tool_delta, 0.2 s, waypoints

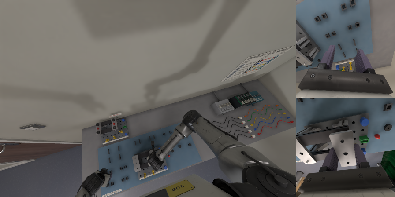R 43 857 -82, 0 100 0, 96 0 29, 43. L -285 826 -181, 0 100 0, -97 0 25, 54. Base. Camera 1012, 0 90 43, 100 0 0

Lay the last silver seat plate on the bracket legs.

R499502507500500501490 L500500500500500500500 B500500499
